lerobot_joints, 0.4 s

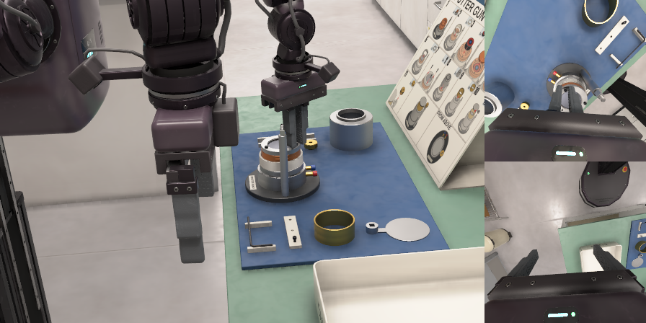R joints 14 136 -16 115 -72 41 109, 336 -467 314, 0 0 -100, 0 100 0, 110. L joints 107 35 -117 110 -69 7 -70, 439 139 111, 0 0 -100, -79 -61 0, 12. Torso joints 787. Base. Camera 426 -1080 672, -6 89 -44, 100 4 -7
{"right_j1.pos": 14.5, "right_j2.pos": 135.6, "right_j3.pos": -15.7, "right_j4.pos": 114.9, "right_j5.pos": -71.6, "right_j6.pos": 40.7, "right_j7.pos": 109.3, "right_grip.pos": 100, "left_j1.pos": 106.9, "left_j2.pos": 35.4, "left_j3.pos": -117.4, "left_j4.pos": 110.3, "left_j5.pos": -68.7, "left_j6.pos": 6.9, "left_j7.pos": -69.7, "left_grip.pos": 11, "t1.pos": 787.5, "forward.pos": 0.0, "left.pos": 0.0, "turn_left.pos": 0.0}

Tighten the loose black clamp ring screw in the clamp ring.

{"right_j1.pos": 14.5, "right_j2.pos": 135.6, "right_j3.pos": -15.7, "right_j4.pos": 114.8, "right_j5.pos": -71.6, "right_j6.pos": 40.7, "right_j7.pos": 109.2, "right_grip.pos": 100, "left_j1.pos": 104.8, "left_j2.pos": 36.1, "left_j3.pos": -114.6, "left_j4.pos": 110.1, "left_j5.pos": -70.9, "left_j6.pos": 5.7, "left_j7.pos": -19.7, "left_grip.pos": 11, "t1.pos": 787.0, "forward.pos": 0.0, "left.pos": 0.0, "turn_left.pos": 0.0}
